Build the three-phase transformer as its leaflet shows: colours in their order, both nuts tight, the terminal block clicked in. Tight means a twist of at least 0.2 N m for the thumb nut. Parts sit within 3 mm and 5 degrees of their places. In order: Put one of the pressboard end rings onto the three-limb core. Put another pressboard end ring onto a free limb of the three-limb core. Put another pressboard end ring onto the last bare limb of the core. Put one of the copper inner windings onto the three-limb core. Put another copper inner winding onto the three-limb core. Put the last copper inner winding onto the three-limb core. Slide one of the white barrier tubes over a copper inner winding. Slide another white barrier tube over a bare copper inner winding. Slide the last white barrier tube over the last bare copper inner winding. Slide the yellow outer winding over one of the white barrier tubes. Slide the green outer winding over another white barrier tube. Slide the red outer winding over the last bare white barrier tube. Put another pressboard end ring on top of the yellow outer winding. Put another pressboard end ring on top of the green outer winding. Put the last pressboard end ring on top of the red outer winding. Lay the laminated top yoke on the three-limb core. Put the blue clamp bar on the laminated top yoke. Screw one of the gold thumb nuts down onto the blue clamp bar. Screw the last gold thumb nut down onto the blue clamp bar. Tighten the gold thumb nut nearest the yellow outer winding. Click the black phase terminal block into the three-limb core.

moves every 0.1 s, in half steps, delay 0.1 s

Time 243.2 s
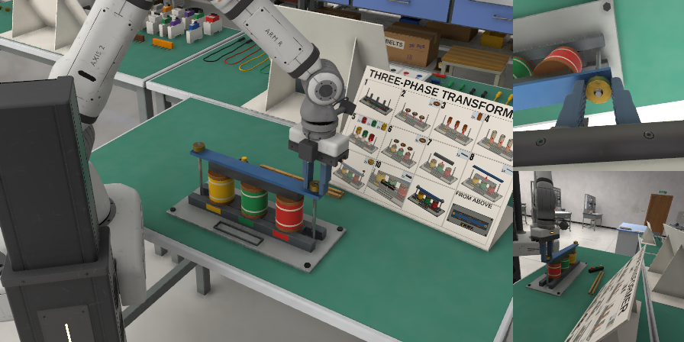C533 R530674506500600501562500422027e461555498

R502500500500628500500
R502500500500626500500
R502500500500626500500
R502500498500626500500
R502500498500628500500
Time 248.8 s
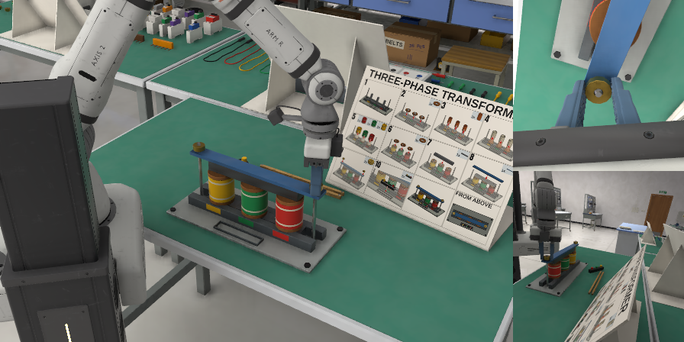C533 R531674506500600500517500599027e461555498

R500500500500610500500
R500500500500624500500
R500500500500628500500
R500500500500628500500
R500500500500626500500
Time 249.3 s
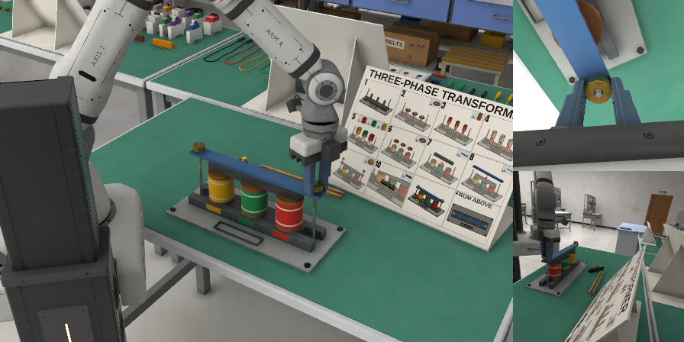C533 R531674506500600500591500541027e461555498

R500500500500626500500
R500500500500628500500
R500500500500628500500
R500500500500626500500
R502500500500626500500
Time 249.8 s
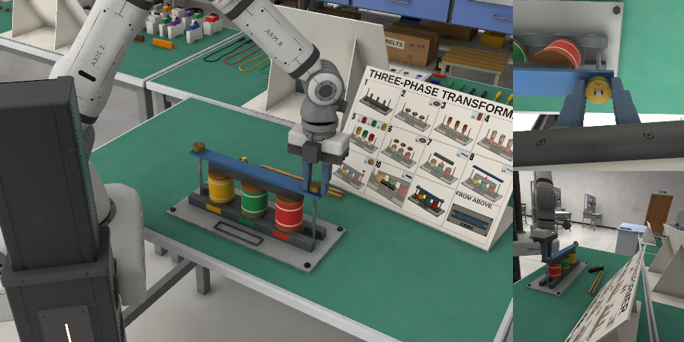C533 R530674506500600501578500437027e461555498

R502500500500626500500
R502500500500628500500
R502500500500628500500
R502500500500628500500
R502500498500626500500
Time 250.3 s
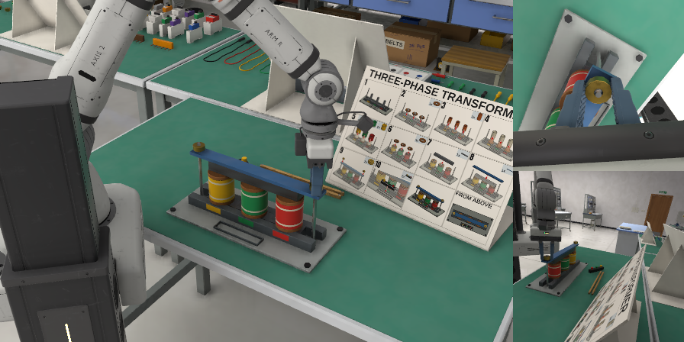C533 R530674506500600501468501405027e461555498

R502500498500626500500
R502500498500626500500
R502500498500628500500
R500500498500628500500
R500500498500626500500
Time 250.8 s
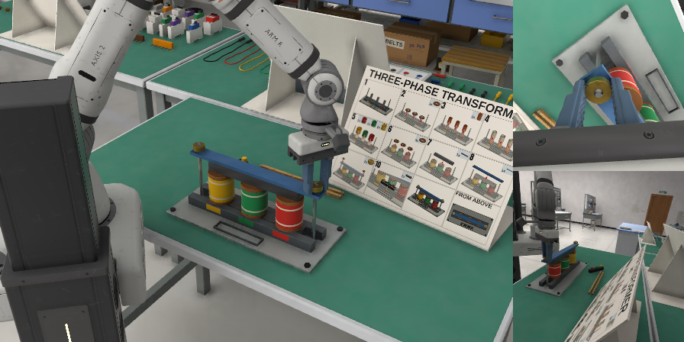C533 R530674506500600501403500476027e461555498

R500500498500626500500
R500500498500628500500
R500500498500628500500
R500500498500626500500
R500500498500600500500
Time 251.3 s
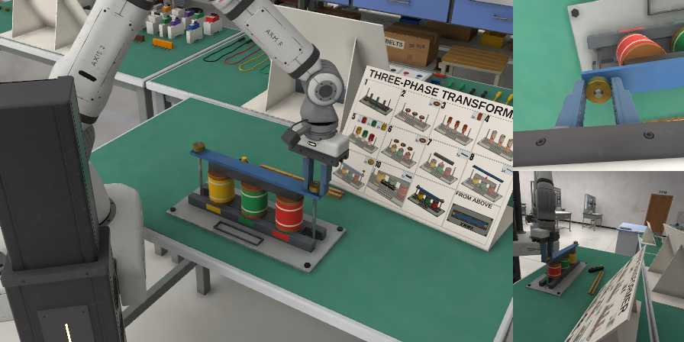C533 R531674506500600500435500576027e461555498

R500500498500554500500
hold
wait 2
R500500498500500500514
R500500498500500500508
hold
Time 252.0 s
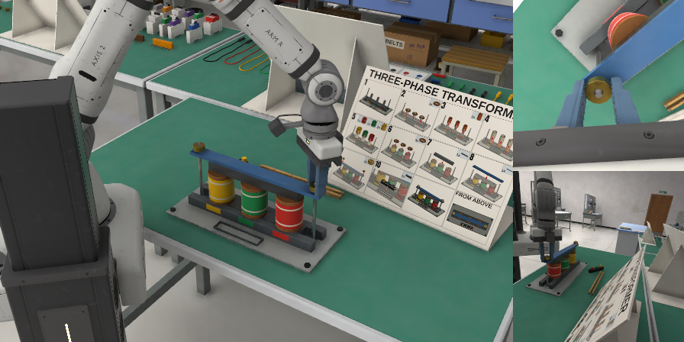C533 R531674506500600500465500594027e461555498

R500500498500498500500
hold
hold
R498500502500474500500
R498498502500432500500
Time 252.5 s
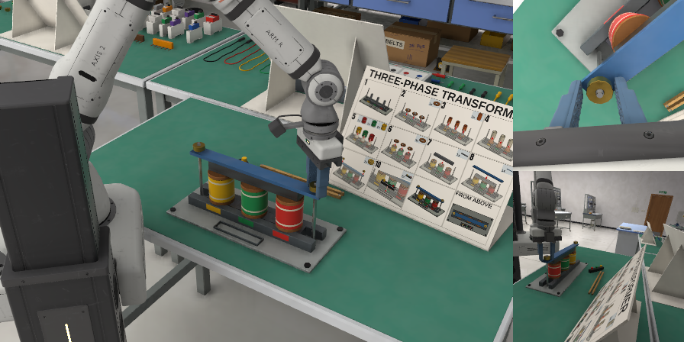C533 R531675506500600500454500589035e461555498

R500498500500398500500
R500500500500386500500
R500500500500384500500
R500500500500384500500
R500500500500384500500
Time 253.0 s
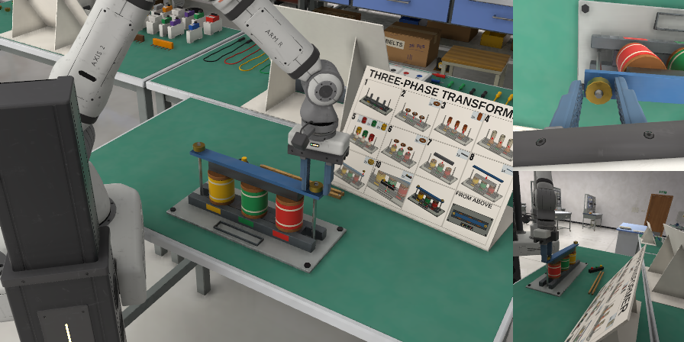C533 R531674506500600501402500520035e461555498

R500500500500384500500
R500500500500382500500
R500500500500382500500
R500500500500384500500
R500500500500384500500
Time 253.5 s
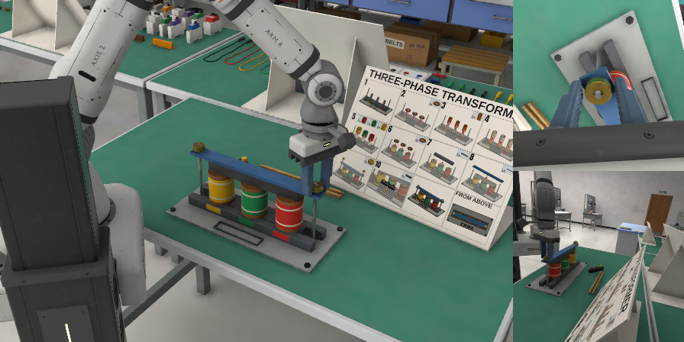C533 R531675506500600501431501427035e461555498

R500498500500384500500
R500498500500384500500
R500500500498384500500
R500500500498384500500
R500500502500384500500
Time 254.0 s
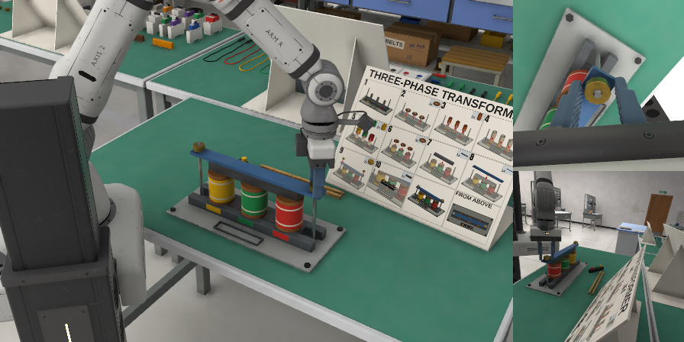C533 R531674506500600500526500403035e461555498

R500500500500384500500
R500500500500408500482
R500500500500450500500
hold
hold
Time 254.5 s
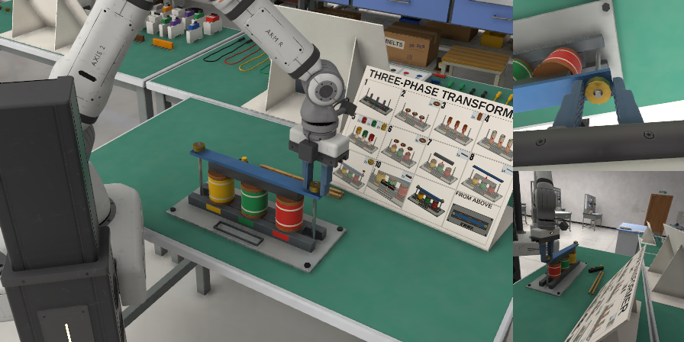C533 R531674506500600501578500437027e461555498

hold
hold
R500500498500524500500
R500500498500564500500
R500500498500598500500
R500500500500612500500
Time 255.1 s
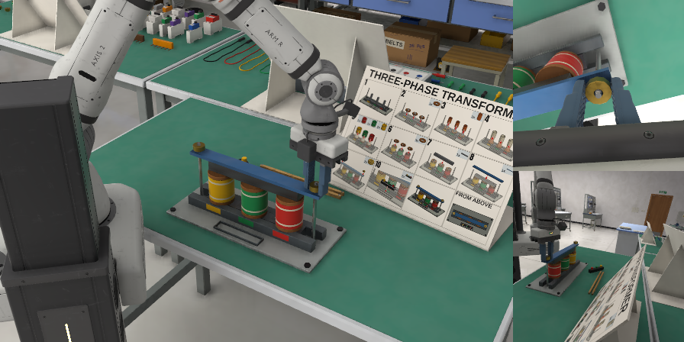C533 R531674506500600501557500418027e461555498

R500500500500614500500
R500500500500612500500
R500500500500612500500
R500500500500612500500
R500500500500612500500
